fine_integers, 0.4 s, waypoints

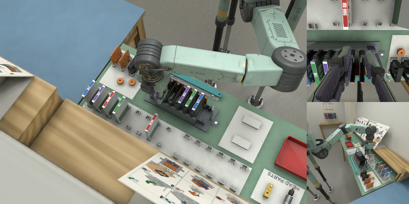R 642 -208 146, -1 0 -100, -15 -99 0, 24. Base. Camera 1029 35 1146, -33 -22 -92, -39 92 -9
64168,-20846,14616,-31313,2308,176,2402,0,0,0

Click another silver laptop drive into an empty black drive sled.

70413,-32140,13570,-31341,2301,44,2400,-9,6,1
